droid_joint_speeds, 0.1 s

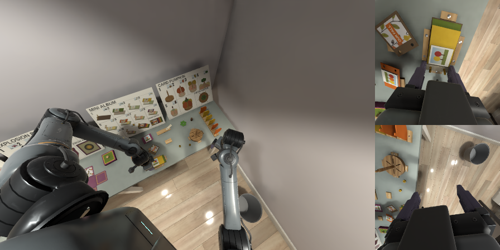R joints 19 -6 -37 89 20 -110 18, 463 5 226, 0 0 -100, 0 -100 0, 94. L joints 15 67 -82 110 -30 -40 83, 168 327 23, 0 -1 -100, -41 -91 0, 55. Torso joints 772. Base. Camera 209 38 924, 35 27 -90, 62 -79 0

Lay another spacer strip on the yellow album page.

[0.00, 0.00, 0.00, 0.00, 0.00, 0.00, 0.00, 0.00, 0.00, 0.00, 0.00, 0.00, 0.00, 0.00, 0.00, 0.29, 0.000, 0.000, 0.000, 0.00]
